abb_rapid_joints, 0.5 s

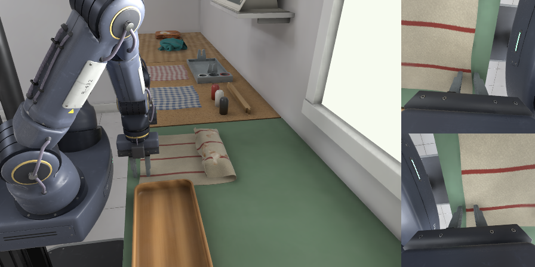R joints -19 38 22 132 -53 38 -2, 270 -36 13, 1 0 -100, 100 -1 1, 26. L joints -13 25 4 141 -48 29 -29, 271 144 13, 0 0 -100, -100 1 0, 26. Torso joints 439. Base. Camera 320 -768 538, 15 86 -48, 99 -16 1
T_ROB_R: MoveAbsJ [-19.2,38.2,21.8,131.8,-52.7,37.6,-1.9], vmax, fine, tool0;
T_ROB_R: g_MoveTo 26.3;
T_ROB_L: MoveAbsJ [-13.3,24.5,3.9,141.1,-47.6,28.7,-28.7], vmax, fine, tool0;
T_ROB_L: g_MoveTo 26.3;
Set_torso [438.9];
Set_base [0.0,0.0,0.0];

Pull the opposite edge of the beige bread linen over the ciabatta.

T_ROB_R: MoveAbsJ [-19.2,38.7,21.5,131.6,-53.0,37.5,-1.9], vmax, fine, tool0;
T_ROB_R: g_MoveTo 0.0;
T_ROB_L: MoveAbsJ [-13.2,24.7,3.7,141.1,-47.9,28.4,-28.7], vmax, fine, tool0;
T_ROB_L: g_MoveTo 0.3;
Set_base [-0.1,-0.2,0.0];
